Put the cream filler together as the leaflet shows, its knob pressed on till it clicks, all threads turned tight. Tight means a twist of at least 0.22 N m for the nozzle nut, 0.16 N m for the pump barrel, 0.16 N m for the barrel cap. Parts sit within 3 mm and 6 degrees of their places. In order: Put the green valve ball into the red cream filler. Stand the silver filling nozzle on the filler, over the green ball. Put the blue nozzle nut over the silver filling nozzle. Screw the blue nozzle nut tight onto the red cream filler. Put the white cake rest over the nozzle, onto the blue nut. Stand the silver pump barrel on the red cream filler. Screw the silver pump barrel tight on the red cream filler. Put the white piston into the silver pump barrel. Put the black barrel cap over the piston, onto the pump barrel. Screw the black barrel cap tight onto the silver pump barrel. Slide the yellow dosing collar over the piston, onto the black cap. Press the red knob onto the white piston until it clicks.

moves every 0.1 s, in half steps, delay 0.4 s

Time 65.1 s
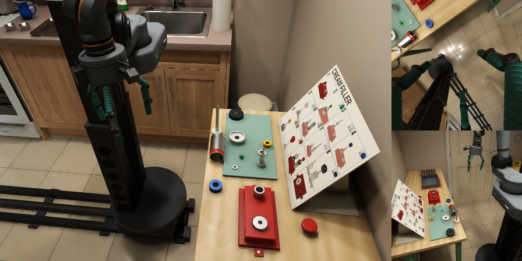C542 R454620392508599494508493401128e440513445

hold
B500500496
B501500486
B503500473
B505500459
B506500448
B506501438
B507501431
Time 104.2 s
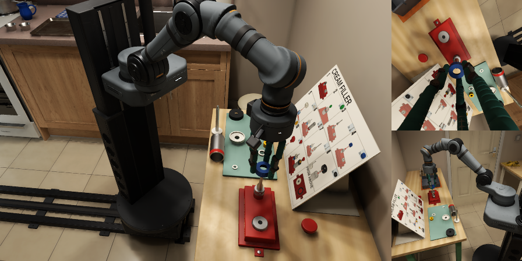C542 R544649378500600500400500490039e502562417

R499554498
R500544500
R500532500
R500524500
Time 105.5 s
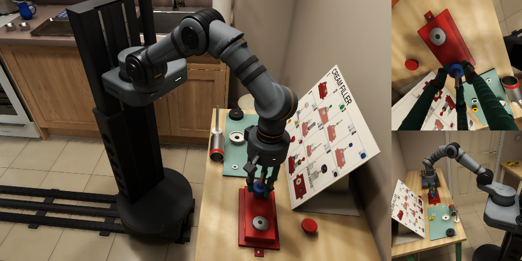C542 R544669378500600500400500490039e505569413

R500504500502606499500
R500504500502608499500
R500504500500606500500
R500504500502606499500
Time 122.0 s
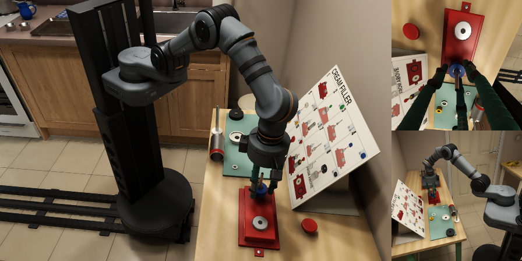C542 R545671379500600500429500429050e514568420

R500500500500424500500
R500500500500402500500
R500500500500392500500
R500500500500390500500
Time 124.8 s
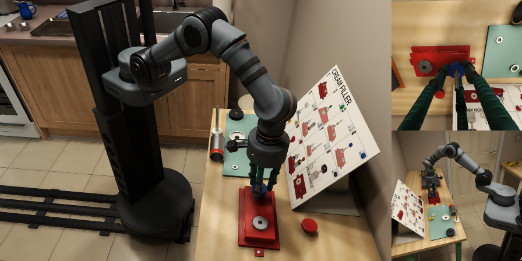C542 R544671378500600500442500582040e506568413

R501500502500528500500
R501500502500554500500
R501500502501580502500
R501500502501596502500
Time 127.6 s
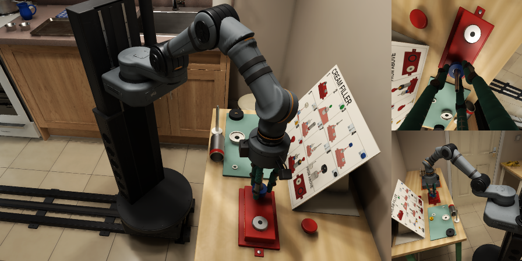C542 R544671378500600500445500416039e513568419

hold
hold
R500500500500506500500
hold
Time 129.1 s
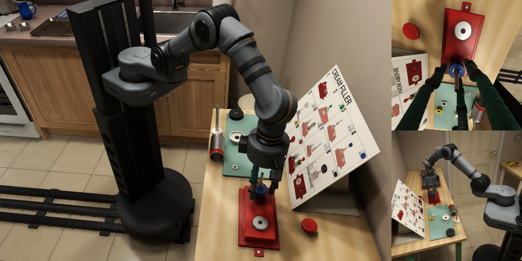C542 R544671379500600500430500429053e513568419

R500450500
R500438500
R502432503500498500500
R505432506499494498500
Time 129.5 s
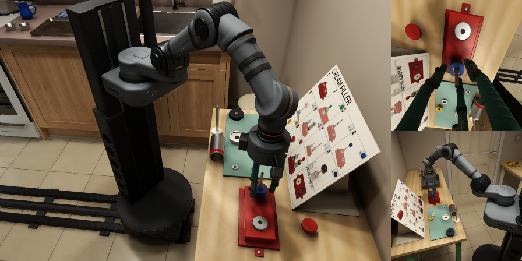C542 R545668379500600500430500429053e513567420

R511444519498486497500
R515460531493478493519
R521480549485468489500
R520494565478458484500
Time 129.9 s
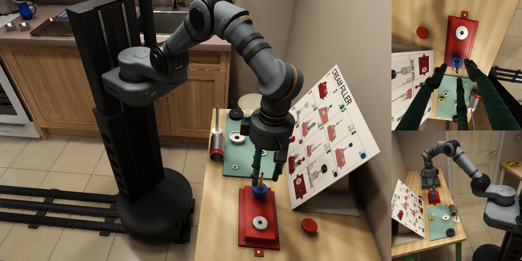C542 R545654379501600499430500428053e510562423

R516504577472448481500
R510510582468442479500
R501516583467438485500e451460572
R495520582468434493500e453472551
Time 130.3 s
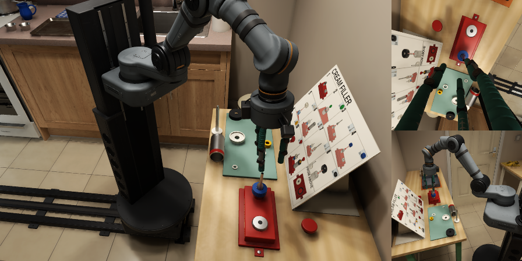C542 R549647387508599492446498416060e507554433

R490522581474434502500
R485524582480434510500
R481526583484432519500
R478528582490432524500
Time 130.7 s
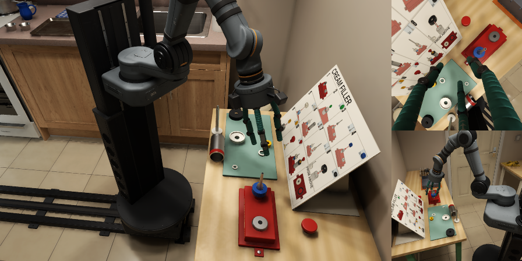C542 R550649405529593476486480403072e498543452

R475532582498432531500
R471536580502434538500
R472542577508438539500
R473548571511442536500
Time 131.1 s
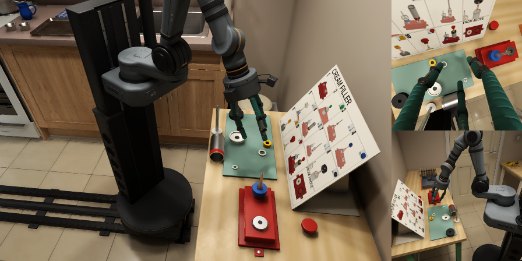C542 R547654422533592478537466413072e492540459

R474552556512452531500
R477552544509462523500
R485546528505472514500
R493534515505482506500
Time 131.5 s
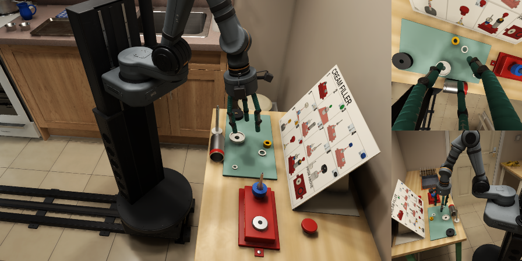C542 R540663440515599492580484442072e497541460

R496522505502490503500
R498512501
hold
hold
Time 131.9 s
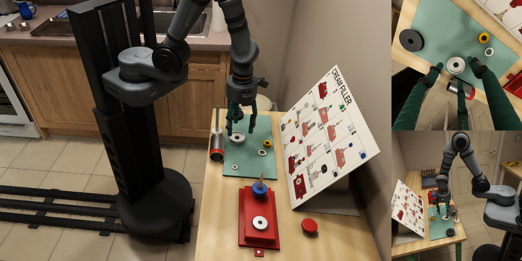C542 R536673448500600499594499465072e510546457

hold
hold
hold
hold
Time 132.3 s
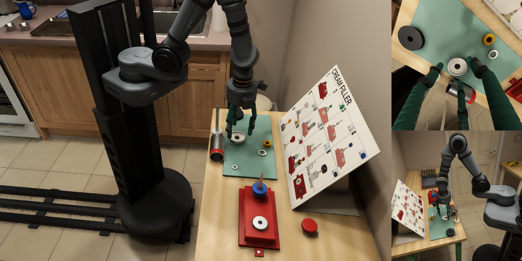C542 R536675448500600500595500468072e513548456

hold
R499510498
R498520497
R499526496
R499528496
R499524498
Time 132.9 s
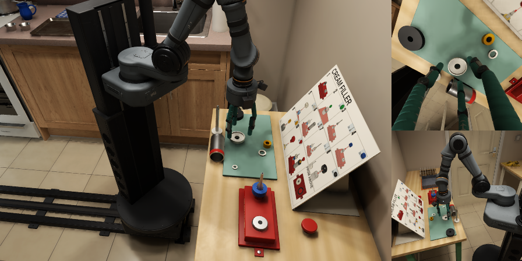C542 R536675448500600500595500467072e513548456

R500518500
hold
R500502500
R500500500
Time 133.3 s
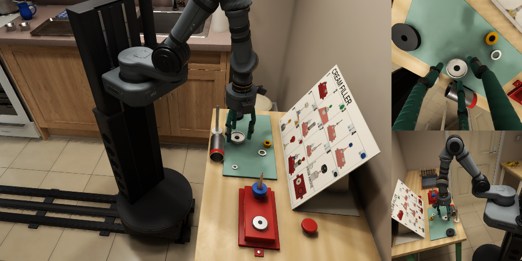C542 R536680447499600500595500467072e517551454

R500500500500498500481
hold
hold
hold
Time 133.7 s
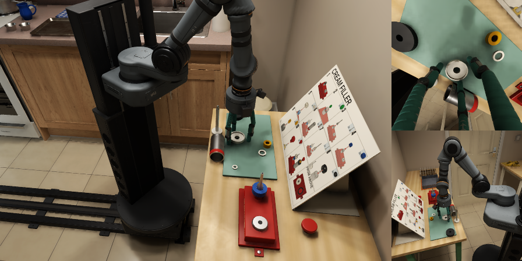C542 R536683447500600500595500467072e519552453

hold
hold
R500496500
R500490500
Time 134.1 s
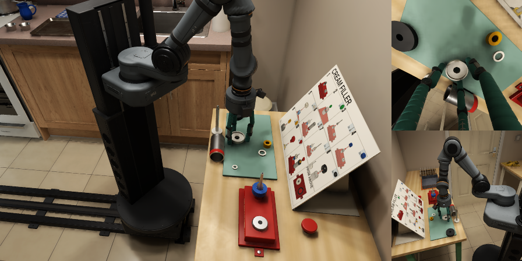C542 R536683447500600500595500468059e519552453

R500478500
R500464500
R500462500
R500472500
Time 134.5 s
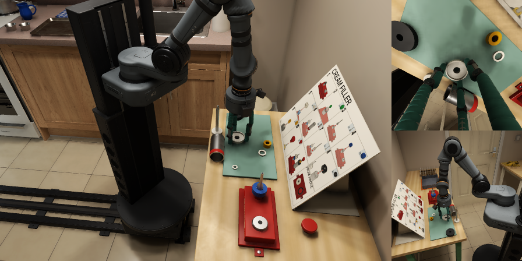C542 R536682447500600500595500468056e519552453

R500486500
hold
R500498500
hold
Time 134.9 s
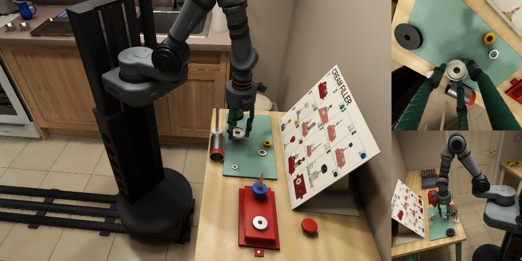C542 R536676447500600500595500468056e513548455

hold
R500498500
R500496497500502500500
R501486492500502497500
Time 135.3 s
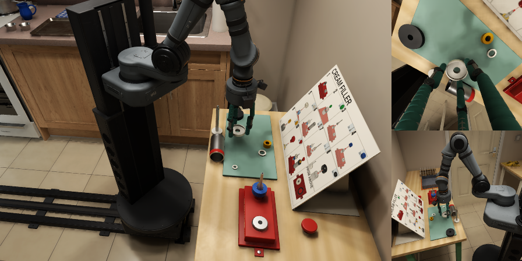C542 R536674447500600500595500468056e511547456

R502478482499504496500
R504470465496506491500
R508464450491510484500
R510458436486512478500
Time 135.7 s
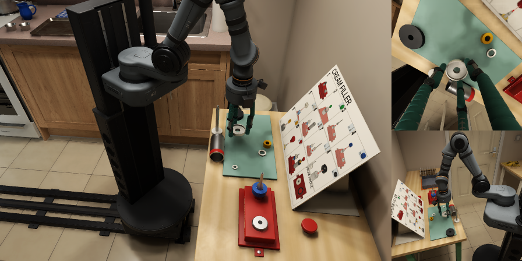C542 R536673447500600500595500468056e511547456

R511456426483514473500
R512456420482516471500
R512456417482518471500
R512454415485520476500e458492493
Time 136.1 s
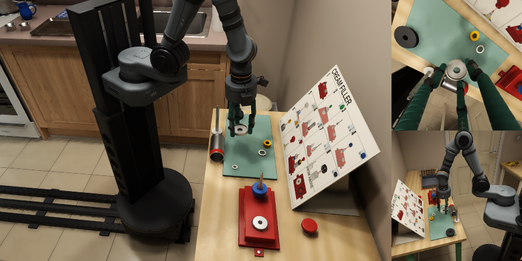C542 R537667440507600497593492464056e503544455

R512452410491522484500e468496483
R512452407499522496500e485502469
R511456409507522507500e503508456
R508462413516522516500
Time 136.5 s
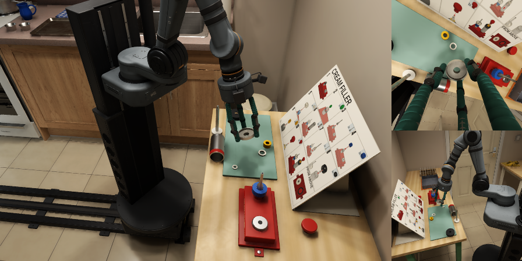C542 R540658423527595482584468456056e490540455

R508470418522520521500
R508478423525516524500
R506486427524514522500
R506500437518512519500
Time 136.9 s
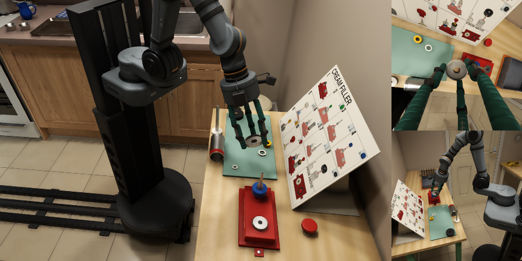C542 R542648404527594477574465443056e486541448

R504514448514508512500
R504522465507506507500
R503522480504504505500
R501516492
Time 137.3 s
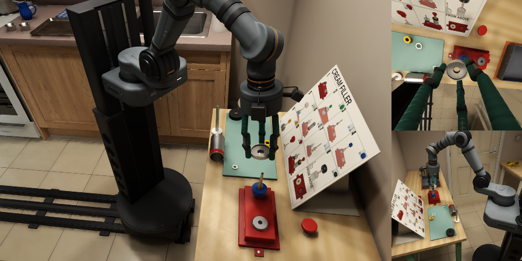C542 R543642387508599493570489429056e498549431

R502510499500502500500
hold
hold
hold
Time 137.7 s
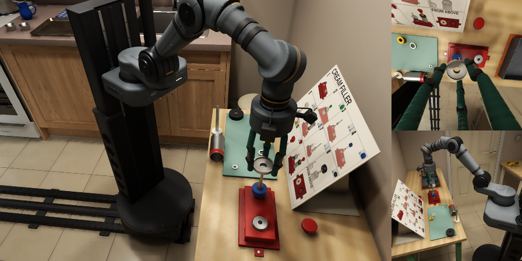C542 R544646379500600500566500425056e504559420

hold
hold
hold
R500506500
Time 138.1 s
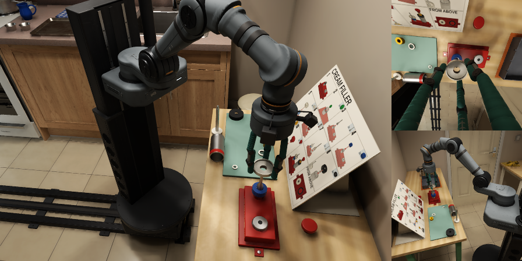C542 R544647378500600500566500425056e505560420

R501514502
R501520502
R502522499
R502532499
R500542500
R500548500
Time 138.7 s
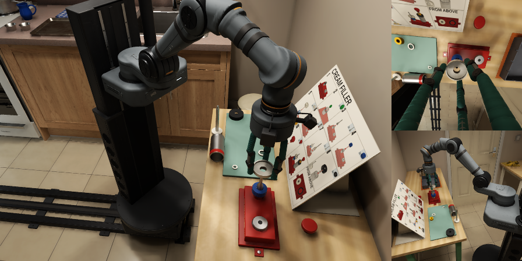C542 R544649379500600500566500425056e505560420

R500546500
R500538500
R500528500
R500520500
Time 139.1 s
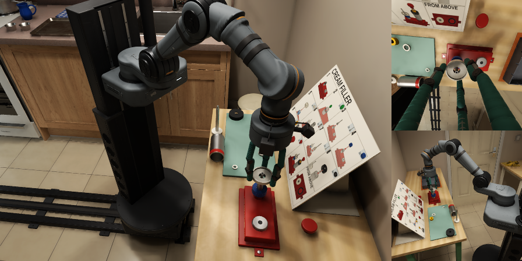C542 R544657379500600500566500425056e506562419

R500514500
R500508500
hold
hold
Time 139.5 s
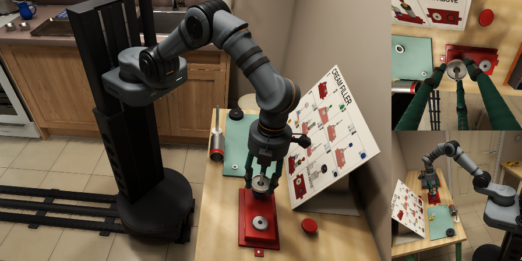C542 R544665379500600500566500425056e508564417

R500504500500500500513
hold
hold
hold
R500498500
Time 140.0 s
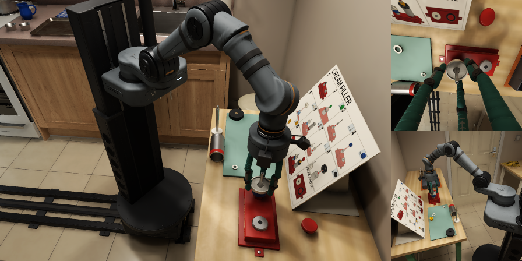C542 R544666379500600500566500425056e508565417

hold
hold
hold
R500496500
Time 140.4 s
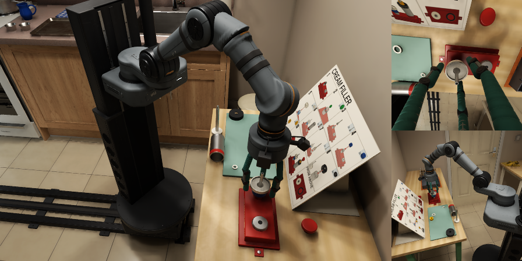C542 R544667379500600500566500425069e509565416

R500490500
R500474500
R500460500
R500442500
R500432500
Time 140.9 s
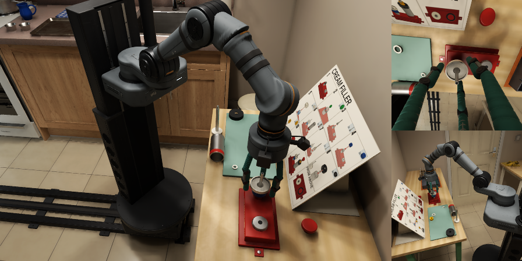C542 R544666379500600500566500425069e508565417

R500436500
R500452503
R501472502
R500486500
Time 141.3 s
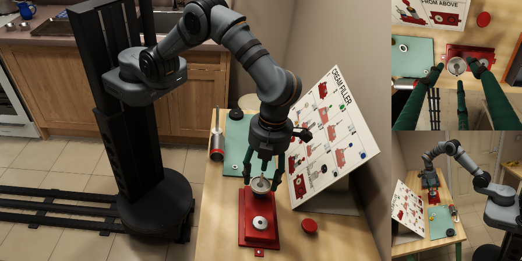C542 R544658379500600500566500425069e507562418

hold
hold
R500500500
hold
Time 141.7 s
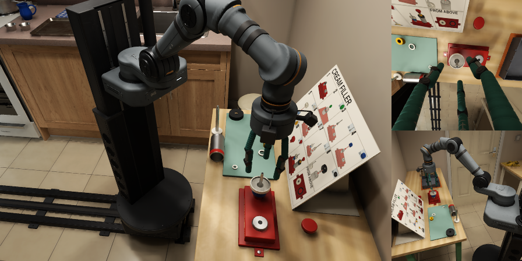C542 R544647379500600500566500425069e505559420

hold
R500502500
Re500490497
Re504480495
Re505476494
Re505474494
Re505472494
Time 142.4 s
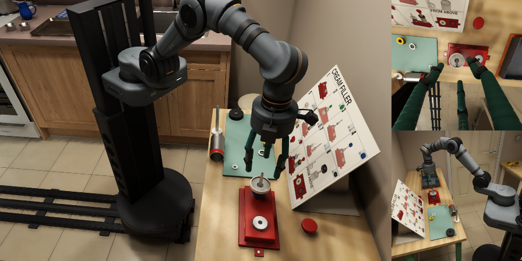C542 R544646379500600500566500425069e505559420

R502500499e507472493
Re505476494
Re504480495
Re502484496
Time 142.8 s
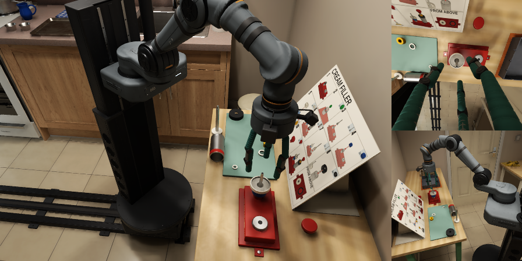C542 R544646379500600500566500425069e506555419

R499498498
hold
hold
hold
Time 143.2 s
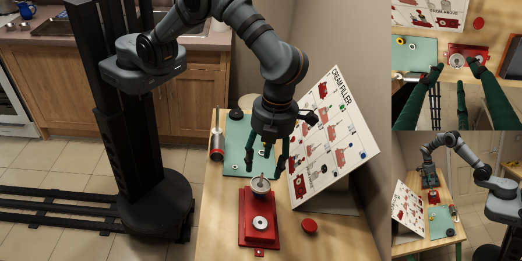C542 R545646379500600500566500425069e507549418

R501496502500498500511
R500494503
R497488510497492500500
R492484516493482500500
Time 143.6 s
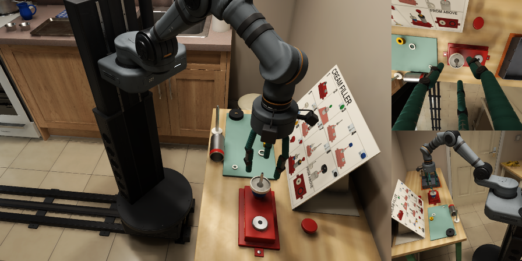C542 R544646378500600500566500425069e507548417

R488484528487466502500
R482488537482452503500
R480494541477440506500
R480498541473430510500
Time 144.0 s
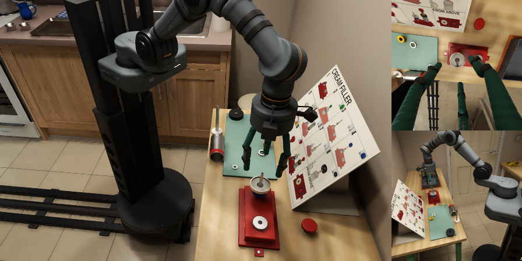C542 R544644380500600499569499428080e507547419

R482504540472424515500
R482506540472422520500
R484508536473424524500
R483508534473426527500
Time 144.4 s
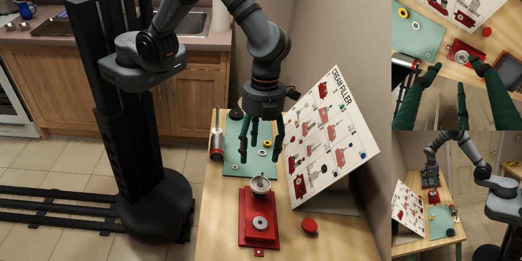C542 R540643387501599484592493460080e503538429

R483510534473426532500
R484510536476428535500
R484512536477428536500
R484512539481430538500
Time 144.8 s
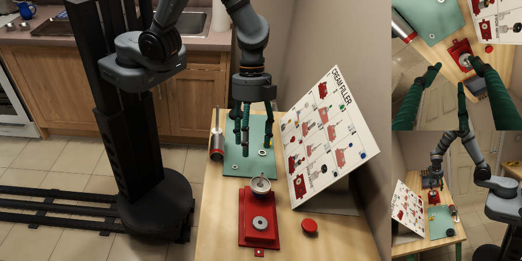C542 R536644396502593464598505518080e500532442

R481516546488434538500e510504520
R478520555499438536500e498504514
R470526561511450529500e480500507
R469528569525462521500e468496496
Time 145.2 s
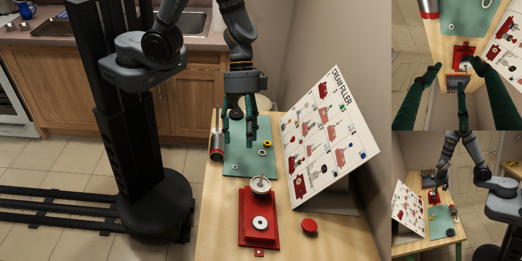C542 R533646404504586449570534563080e503531450

R468532572538476515500e464494484
R471532570544486510500e472496475
R478532562542492507500e483500473
R482530557540492504500e495504472
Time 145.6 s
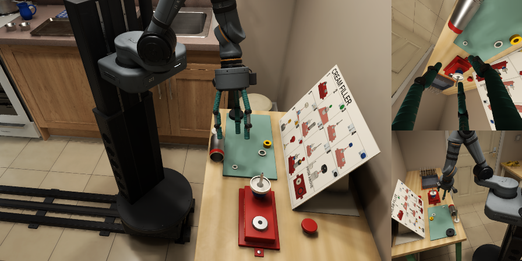C542 R527651416505588452528545585080e502531454

R484534553537492503500e509512471
R485540548531494502500e521520470
R490540534523496501500e526524474
R495534521514496499500e522526479
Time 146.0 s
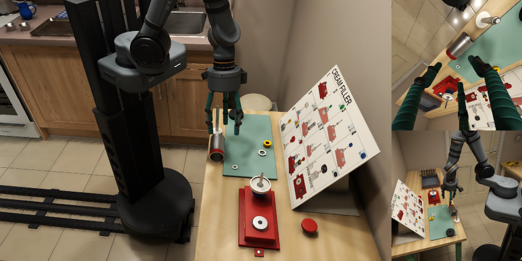C542 R521657431502598479515521597080e496530450

R498524511507498500500e511520487
R501512504e501512494
R501504502502500499500
hold
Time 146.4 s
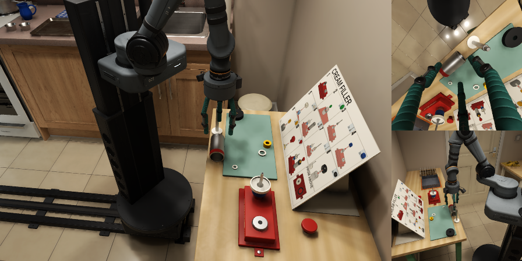C542 R517665439500600498510502599080e500534445

hold
hold
hold
hold
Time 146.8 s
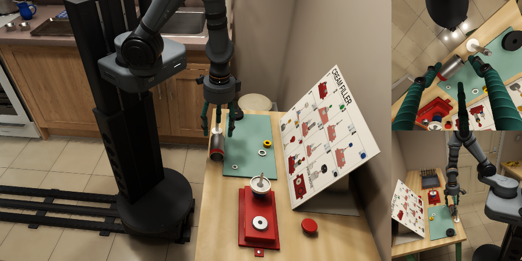C542 R517667441500600500509500600080e501537444

R499510498
R498524497
R500542497
R502554499
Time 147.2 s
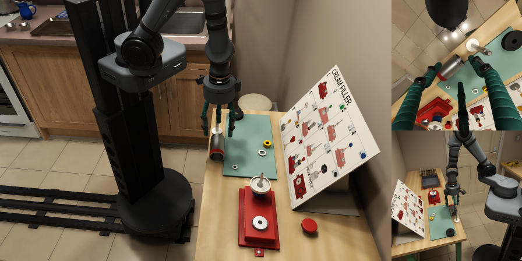C542 R517667440500600500509500600080e501537443

R500556500
R500548500
R500534500
R500520500
